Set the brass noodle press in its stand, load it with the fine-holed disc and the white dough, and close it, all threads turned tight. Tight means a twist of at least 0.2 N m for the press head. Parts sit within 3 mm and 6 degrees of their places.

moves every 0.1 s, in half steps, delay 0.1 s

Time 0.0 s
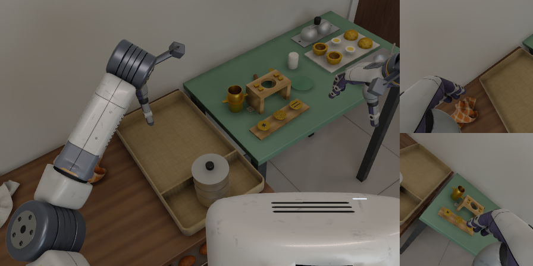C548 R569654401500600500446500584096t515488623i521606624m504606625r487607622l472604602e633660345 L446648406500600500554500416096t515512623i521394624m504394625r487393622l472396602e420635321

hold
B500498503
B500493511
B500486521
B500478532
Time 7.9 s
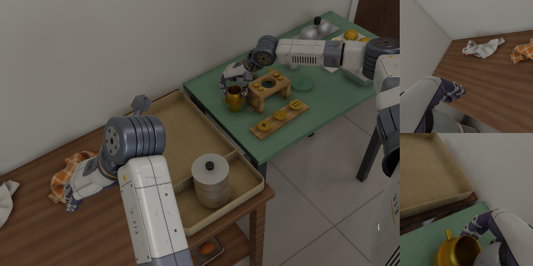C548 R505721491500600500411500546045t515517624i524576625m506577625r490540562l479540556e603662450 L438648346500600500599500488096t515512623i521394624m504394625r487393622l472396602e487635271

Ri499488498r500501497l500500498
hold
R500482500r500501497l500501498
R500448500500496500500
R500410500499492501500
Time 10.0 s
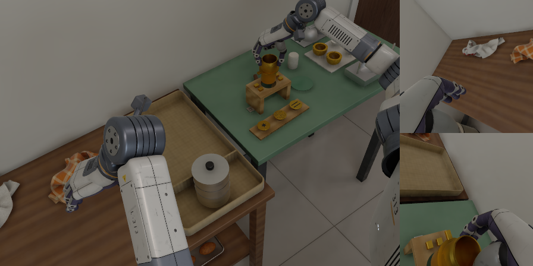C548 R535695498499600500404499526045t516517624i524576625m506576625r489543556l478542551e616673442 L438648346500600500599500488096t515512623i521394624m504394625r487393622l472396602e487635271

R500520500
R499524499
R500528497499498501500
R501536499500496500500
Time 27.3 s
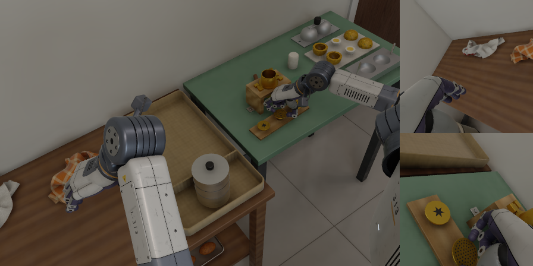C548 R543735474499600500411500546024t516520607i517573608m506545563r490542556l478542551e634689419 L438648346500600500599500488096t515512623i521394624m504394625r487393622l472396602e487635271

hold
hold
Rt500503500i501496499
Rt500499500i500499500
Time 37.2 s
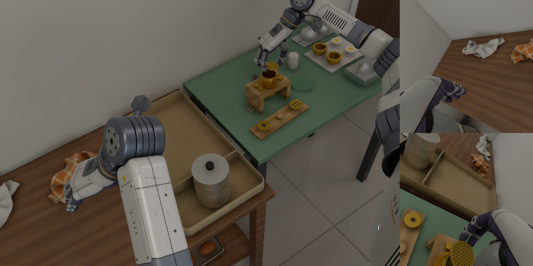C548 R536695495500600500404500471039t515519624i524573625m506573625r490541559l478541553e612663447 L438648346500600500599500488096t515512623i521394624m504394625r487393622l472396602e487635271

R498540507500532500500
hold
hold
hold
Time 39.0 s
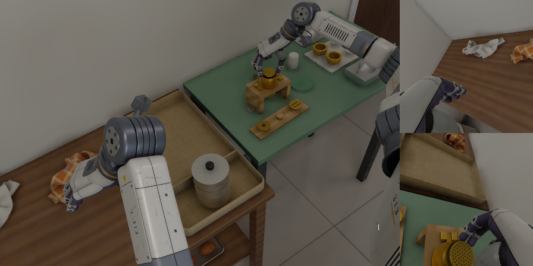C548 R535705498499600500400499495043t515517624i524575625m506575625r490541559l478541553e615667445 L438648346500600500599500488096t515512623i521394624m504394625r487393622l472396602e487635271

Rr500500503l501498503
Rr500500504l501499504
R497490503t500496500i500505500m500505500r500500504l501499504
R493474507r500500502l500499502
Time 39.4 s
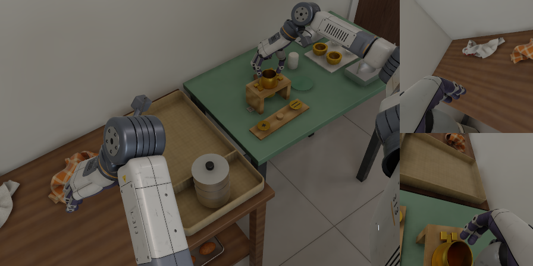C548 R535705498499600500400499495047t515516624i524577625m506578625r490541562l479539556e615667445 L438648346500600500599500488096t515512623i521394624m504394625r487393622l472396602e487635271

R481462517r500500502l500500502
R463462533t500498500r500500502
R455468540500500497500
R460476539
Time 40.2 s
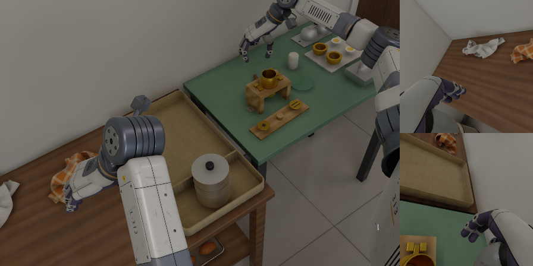C548 R525695507501600500400501495056t515511624i524582625m506582625r490541566l479539559e603656452 L438648346500600500599500488096t515512623i521394624m504394625r487393622l472396602e487635271

hold
B499500501
B494495504
B485487512
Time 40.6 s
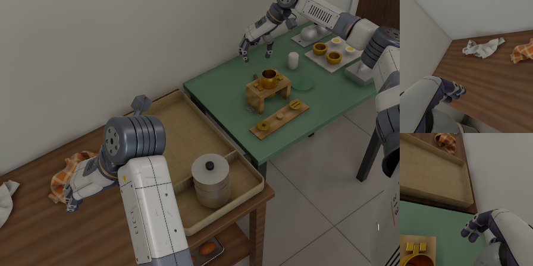C548 R525695507501600500400501495056t515511624i524582625m506582625r490540566l479539559e603656452 L438648345500600500599500488096t515512623i521394624m504394625r487393622l472396602e487635271

B473478520
B463471527
B456466532
B452465535
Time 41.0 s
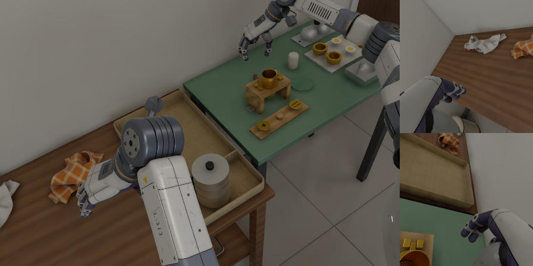C548 R525695510501600500401501489056t515511624i524582625m506582625r490540566l479539559e607656459 L447648344500600500600500494096t515512623i521394624m504394625r487393622l472396602e501635273

B451466535
B454469532
B459475528
B468482522
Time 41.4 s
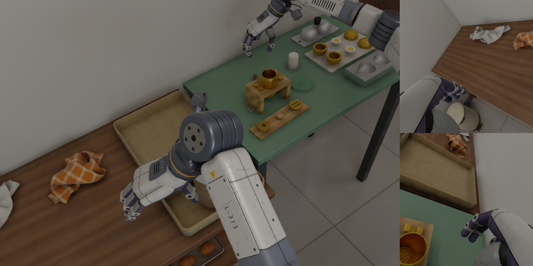C548 R528695514501600500402501479056t515511624i524582625m506582625r490540566l479539559e614656472 L468647342500600500600500504096t515512623i521394624m504394625r487393622l472396602e528635276

B479488514
B492495505
hold
hold
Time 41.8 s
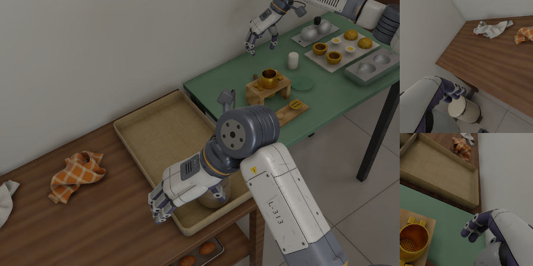C548 R531695516500600500403500475056t515511624i524582625m506582625r490540566l479539559e617656478 L478647341500600500600500509096t515512623i521394624m504394625r487393622l472396602e540635278

R499500499
hold
hold
hold
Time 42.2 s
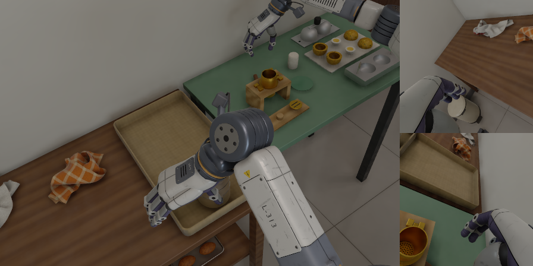C548 R530695516501600500403501475056t515511624i524582625m506582625r490540566l479539559e617656477 L477648340500600500600500508096t515512623i521394624m504394625r487393622l472396602e539635277

hold
hold
hold
hold
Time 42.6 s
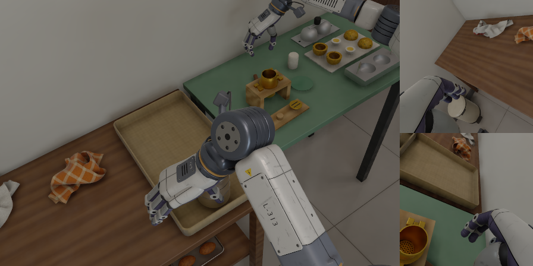C548 R530695516501600500403501475056t515511624i524582625m506582625r490540566l479539559e617656478 L477648340500600500600500508096t515512623i521394624m504394625r487393622l472396602e540635277

hold
Rt500497501i498504501m499495498
Rt500490501i496512501m499482489
Rt500483500i494518500m499468472
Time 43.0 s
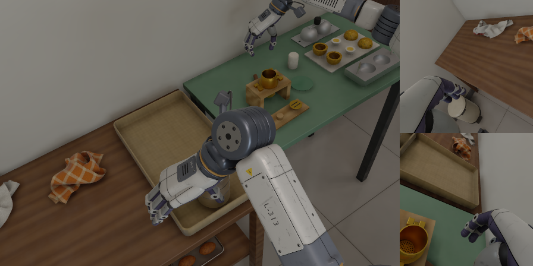C548 R530695516501600500403501475057t515511625i524583626m506581625r490540566l479539559e617656478 L477648340500600500600500508096t515512623i521394624m504394625r487393622l472396602e540635277

Rt500481498i494518498m500468461
Ri495511497m502481463
Rt500493498
hold
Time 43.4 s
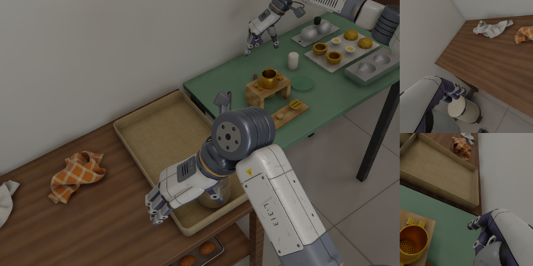C548 R530695516501600500403501475069t515490624i517603625m506544585r490540566l479539559e617656478 L477648340500600500600500508096t515512623i521394624m504394625r487393622l472396602e540635277

Rm500500497
hold
hold
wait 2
R523514520500508500500t500512502i499493501
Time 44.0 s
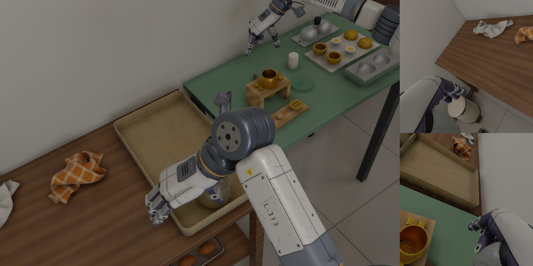C548 R530695516501600500403501475070t515488623i516602625m506544575r490540566l479539559e617656478 L477648340500600500600500508096t515512623i521394624m504394625r487393622l472396602e540635277

R548528538500518500500t500517502i499488501
R568542552500526500500t500515501
R573544558500528500500t500510500
R576546561500530500500t500509500i500494499
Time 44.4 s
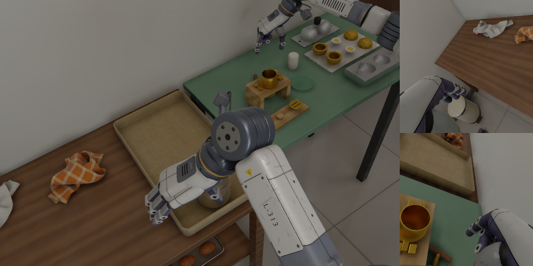C548 R540701523500600500401501487048t515504625i515590626m506544575r490540566l479539559e622661476 L477648340500600500600500508096t515512623i521394624m504394625r487393622l472396602e540635277

R575544559500530500500t500505500i500492500e537522488
R575544559501530501500t500504500i500493500e534516490
R575544559501528501500t500502500
R568540555500526500500t500499500i500501500
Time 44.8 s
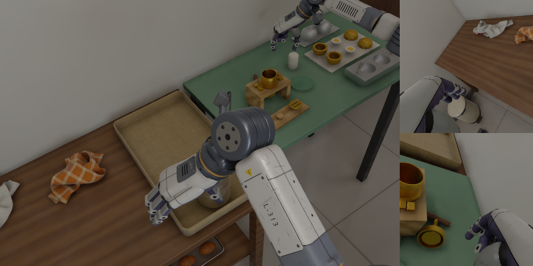C548 R555710536500600500400500508037t515511625i515582626m506544575r490540566l479539559e629666474 L477648340500600500600500508096t515512623i521394624m504394625r487393622l472396602e540635277

R557534545500522500500t501505499i501496499m500500497r500501498l500500499
R533520527500514500500t500500499i500499500m500500499r500500499l500499500
Rt500505499i500494499m500500498r500500498l500500499
R501500501t500499500i500501500m500500501r500500501l500500501
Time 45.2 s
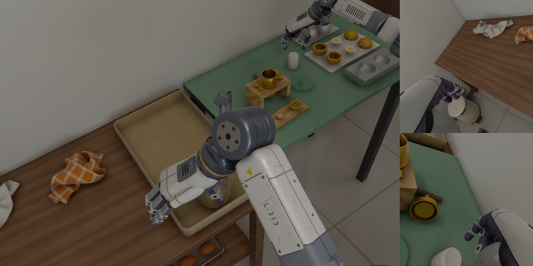C548 R565716543499600500402499521034t515513624i515580626m506544573r490540565l478539559e632668472 L477648340500600500600500508096t515512623i521394624m504394625r487393622l472396602e540635277

hold
hold
R499522499501500499500
R497542500
R499552499
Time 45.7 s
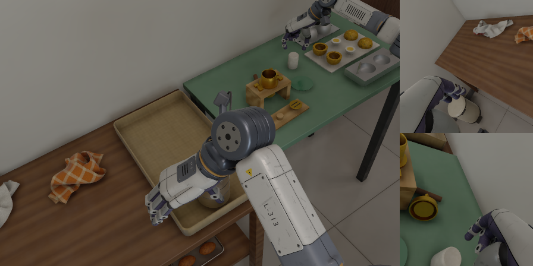C548 R565717543500600500402500521034t515513624i515581625m506544574r490540566l478539560e631669472 L477648340500600500600500508096t515512623i521394624m504394625r487393622l472396602e540635277

R499544501
R500530500
R500512500
hold
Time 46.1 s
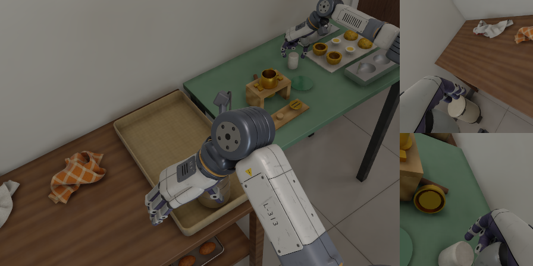C548 R564726543500600500402500521034t515513624i515581625m506544574r490540566l478539560e630672471 L477648340500600500600500508096t515512623i521394624m504394625r487393622l472396602e540635277

R500500500
Rt500512500i500488500
hold
Rt500502500i500499500
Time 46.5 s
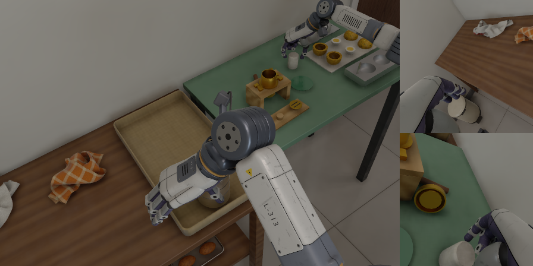C548 R564727543500600500402500521026t515518624i515575626m506544574r490540566l478539560e629672471 L477648340500600500600500508096t515512623i521394624m504394625r487393622l472396602e540635277

Rt500504499i500496499m500500498r500500498l501500498
Rt500503500i500496500m500500501r499500500l501500500
Rt500503500i500495500m500500501r500500501
Rt500503500r500500501
Rt500504500i500495499
Ri500494499m500500497r500500497l500500498
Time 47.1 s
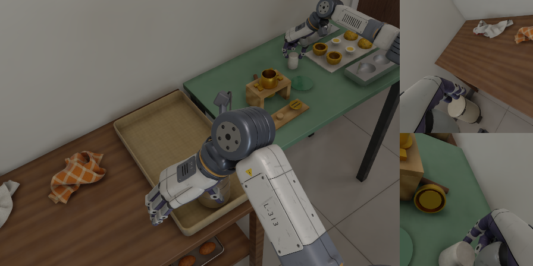C548 R564726543500600500402500521021t515521624i515572626m506543574r490540566l479539559e629672471 L477648340500600500600500508096t515512623i521394624m504394625r487393622l472396602e540635277

Rt500505499
Ri501494499m500500497r500500497l500500497
Rm500500497r500500497
Rt500505499l500501498
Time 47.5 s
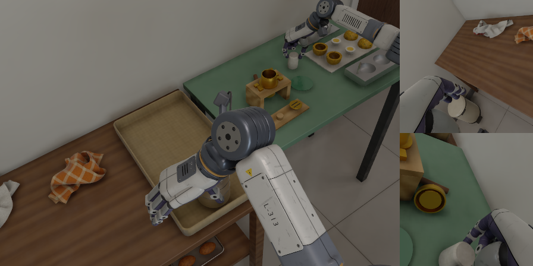C548 R564726543500600500402500521020t515522624i515570625m507544571r490540563l479539557e629672471 L477648340500600500600500508096t515512623i521394624m504394625r487393622l472396602e540635277

Rm500500498r500501498
hold
R499496499500498500500
R491474484500492500500
R479448468500486500500
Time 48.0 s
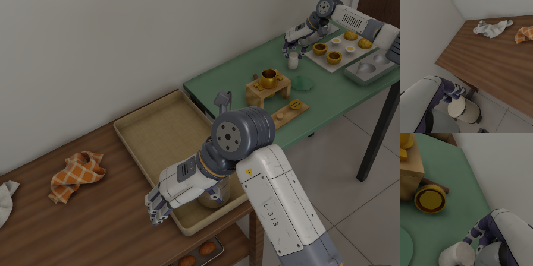C548 R564726543500600500402500520019t515523624i515570625m507544569r490541561l478540555e629672471 L477648340500600500600500508096t515512623i521394624m504394625r487393622l472396602e540635277

R465432446500482500500e525482501
R456426430500480500500
R452426422500478500500
R450426424499478501500
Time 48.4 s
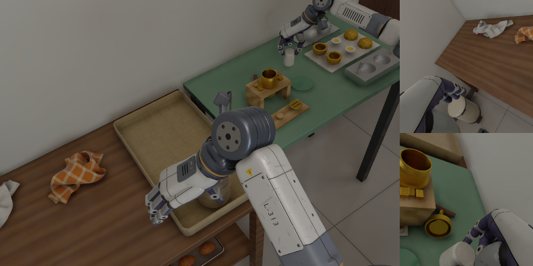C548 R557712532500600501400500508019t515523624i515569625m507544569r490541561l478540555e634669471 L477648340500600500600500508096t515512623i521394624m504394625r487393622l472396602e540635277

R450428424497480500500
R450428424497480500500
R449426422500478500500
R449426422500478500500e482474513
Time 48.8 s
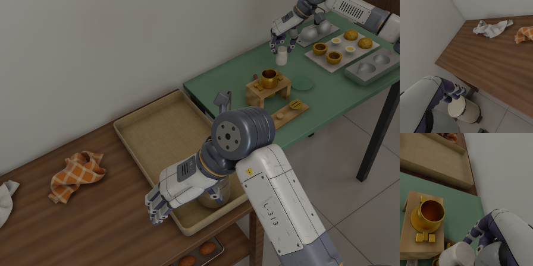C548 R547698516500600500400500493019t515523624i515569625m507544569r490541561l478540555e634667472 L477648340500600500600500508096t515512623i521394624m504394625r487393622l472396602e540635277

R450434421499476501500e478472514
R452450422497474500500
R463494444499476501500
R479536468500480500500
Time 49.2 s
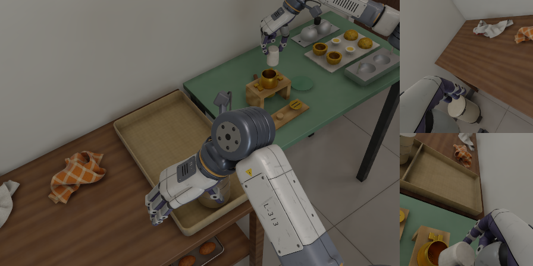C548 R537686500500600500403500476019t515523624i515569625m507544569r490541561l478540555e630662475 L477648340500600500600500508096t515512623i521394624m504394625r487393622l472396602e540635277

R493540490500488500500
R499518499
hold
R500500500
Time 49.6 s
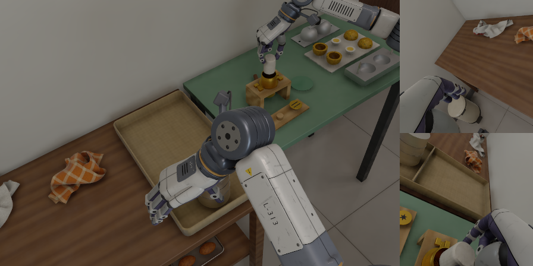C548 R535692498500600500405500469019t515523624i515569625m507544569r490541561l478540555e628663475 L477648341500600500600500508096t515512623i521394624m504394625r487393622l472396602e540635277

hold
hold
hold
hold
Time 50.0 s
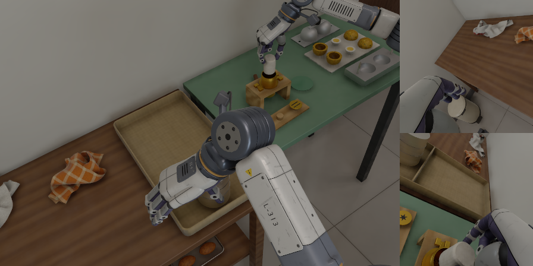C548 R535692498500600500405500469019t515523624i515569625m507544569r490541561l478540555e628663475 L477648340500600500600500508096t515512623i521394624m504394625r487393622l472396602e540635277

R500516500
R500532500
R500542500
R499540501
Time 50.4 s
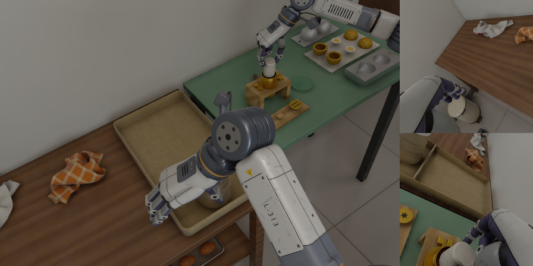C548 R535696498500600500405500469019t515523624i515569625m507544569r490541561l478540555e629663475 L477648340500600500600500508096t515512623i521394624m504394625r487393622l472396602e540635277

R500540500
R500536500e504502499
R500524500
R500510500
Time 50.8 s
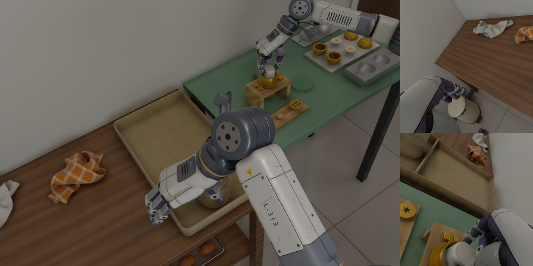C548 R535704498500600500405500469019t515523624i515569625m507544569r490541561l478540555e630665474 L477648340500600500600500508096t515512623i521394624m504394625r487393622l472396602e540635277

hold
R500500500
Rt500502500i500498500m500500501r500500501
Rt500497500i500504500m500500502r500500502l501499503
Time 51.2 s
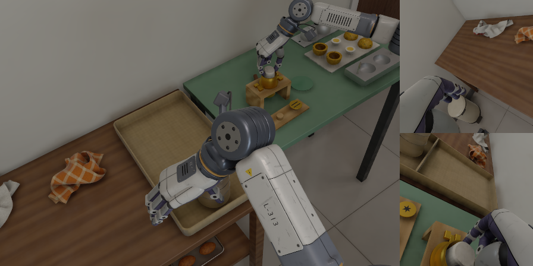C548 R535705498500600500405500469019t515523624i515569625m507544569r490541561l478540555e630665474 L477648340500600500600500508096t515512623i521394624m504394625r487393622l472396602e540635277

Rt500494500i500507500m500501504r500501503l500499504
Rt500494500i500507500r500500503l500499503
R501500499499500499500m500500504l500500502
hold
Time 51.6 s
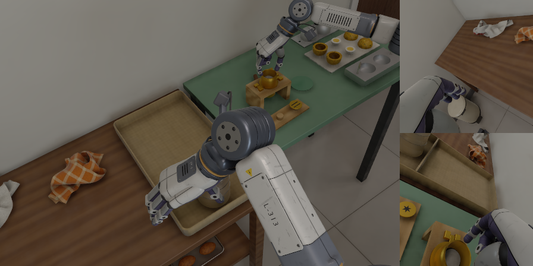C548 R535705498500600500405500469029t515517624i515576626m507544572r490541564l478539559e630665474 L477648340500600500600500508096t515512623i521394624m504394625r487393622l472396602e540635277

Rr500499501
R500498500t500495500i500505500
R500484500t500488500i500512500
R500468500r500500501
R500460500
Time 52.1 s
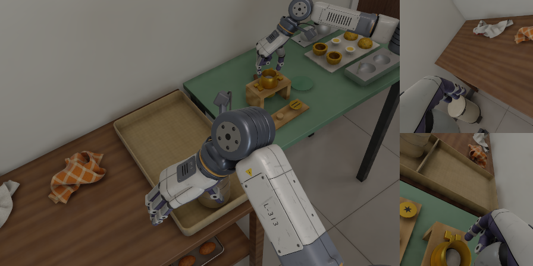C548 R535704498500600500405500469037t515511624i515583626m507544575r490540566l479539560e630665474 L477648340500600500600500508096t515512623i521394624m504394625r487393622l472396602e540635277

R500464500
R500478500
hold
hold
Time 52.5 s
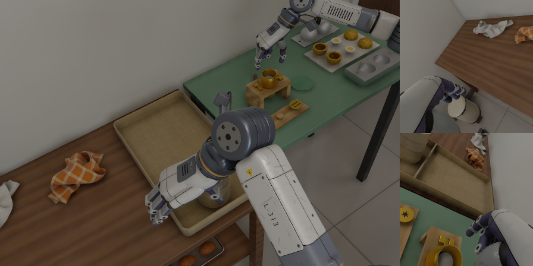C548 R535697498500600500405500469047t515504624i515589626m507544575r490540566l479539560e629663475 L477648340500600500600500508096t515512623i521394624m504394625r487393622l472396602e540635277

hold
R507510529510504505500t500513500i500489500
R515520559522508507500
R523530582531512510500t500512500i500490500e526514490
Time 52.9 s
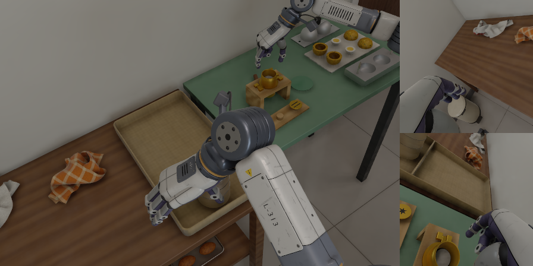C548 R536698502499600504404500471038t515510624i515584626m507544575r490540566l479539560e629664474 L477648340500600500600500508096t515512623i521394624m504394625r487393622l472396602e540635277

R524534589536514510500t501500500i500499500e527514489
R521546578538516509500t500503500i500496500m500500498r500500498l500500498e530520486
R515558559536514508500t500502500i500495500m499500500r499500500l500499500e531526483
R510566534534512507500t500504500e529528482
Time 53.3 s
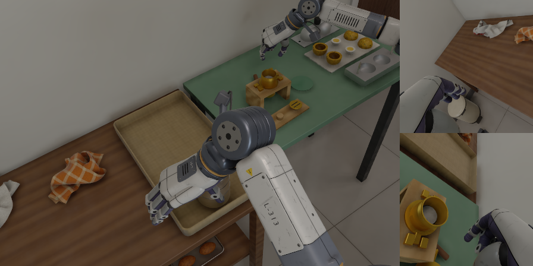C548 R540706519494596528402500480029t515517624i515577626m507544574r490540565l479539559e634667472 L477648340500600500600500508096t515512623i521394624m504394625r487393622l472396602e540635277

R505564517527510506500t500502500m500500501r500500501l500500501
R501542504517506504500t500504499i500494499m500500498r500500498l501501498
Rt500501500i500499500m501500500r501500500l501500500
Rm500500501
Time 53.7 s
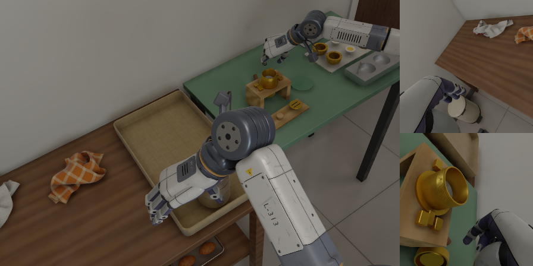C548 R541716523493590543401499486022t515521624i515571625m506543573r490540565l479539559e639672469 L477648340500600500600500508096t515512623i521394624m504394625r487393622l472396602e540635277

R501500499r500500501l500500501
hold
R501512499
R503534500500502500500
R503550500
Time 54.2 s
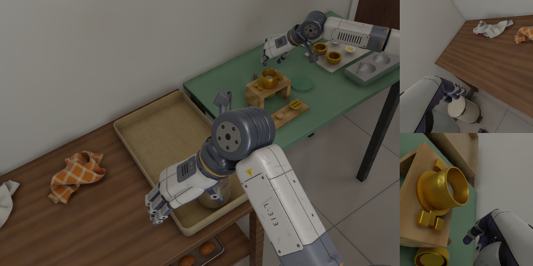C548 R541717523493590543401499486023t515520624i515573626m506543575r490540566l479539559e639672469 L477648340500600500600500508096t515512623i521394624m504394625r487393622l472396602e540635277

R501554501500502500500
R500542500
R500524500
hold
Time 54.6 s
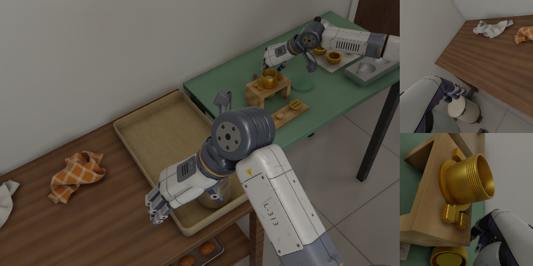C548 R541726523494590543401500487023t515520624i515573626m506543575r490540566l479539559e639675468 L477648340500600500600500508096t515512623i521394624m504394625r487393622l472396602e540635277

hold
Rt500506500i500494500
hold
Ri500494500
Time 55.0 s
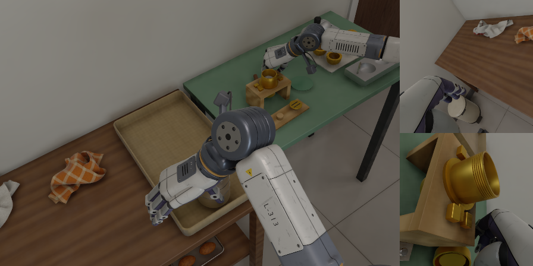C548 R541727523494590543401499487019t515523624i515570626m506543575r490540566l479539559e638676467 L477648340500600500600500508096t515512623i521394624m504394625r487393622l472396602e540635277

Rt500505500i500493500
Rt500504500i500493500
Rt500504500i500493500
Rt500504500i501493500
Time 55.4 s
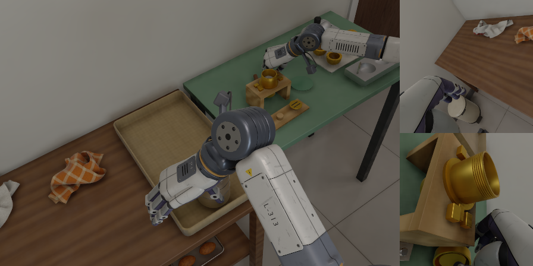C548 R541727523494590543401499487009t515528625i515562626m506543575r490540566l479539559e638676467 L477648340500600500600500508096t515512623i521394624m504394625r487393622l472396602e540635277

Rt500505500i501493500
Rt500505500i500498499
Rt500505500
Rt500504499i501491498m500500499
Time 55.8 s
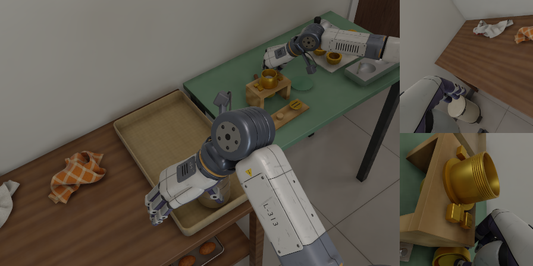C548 R541727523494590543401500487003t515533625i516558626m506543575r490540566l479539559e638676467 L477648340500600500600500508096t515512623i521394624m504394625r487393622l472396602e540635277

Rt501511496i503482495m500500497r500501498l500500498
Rt502518493i505475490r500500497
Rt502521491i504476489m500500497r500500497l501500497
Rt503523491m500500497r500500497
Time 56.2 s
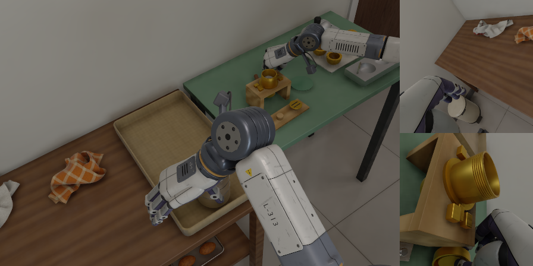C548 R541727523494590543401500487001t515533624i516555626m506544572r490540564l479539558e638676467 L477648340500600500600500508096t515512623i521394624m504394625r487393622l472396602e540635277

Ri504478491m500500497r500500497l501501498
Rm500500497r500500497l501500498
Ri503477490m500500497r500500497l500500498
hold
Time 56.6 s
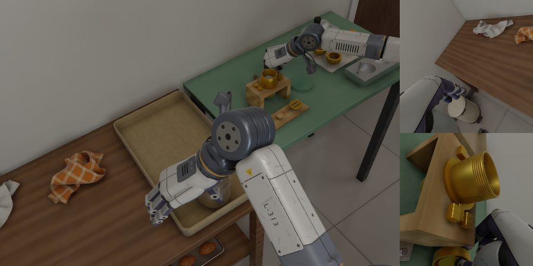C548 R541727523494590543401500487001t515533624i517555626m506544568r490540560l479540555e638676467 L477648340500600500600500508096t515512623i521394624m504394625r487393622l472396602e540635277

Rm500500497r500501497l500500498
R489494499
R468484497500504500500m500500497l500501498
R442480496500506500500
